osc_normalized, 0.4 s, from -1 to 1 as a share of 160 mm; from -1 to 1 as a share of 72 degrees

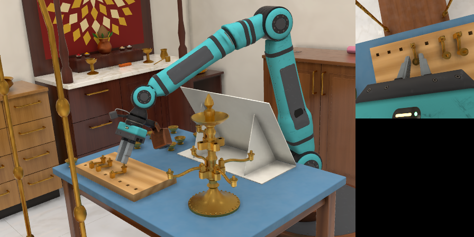R 801 65 80, 47 21 -86, 42 -91 0, 22. Base. Camera 1002 1486 642, -27 -92 -29, -95 30 -7

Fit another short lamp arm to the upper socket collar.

[0.080, 0.036, -0.150, 0.000, 0.000, 0.000, 0.59, 0.000, 0.000, 0.000]
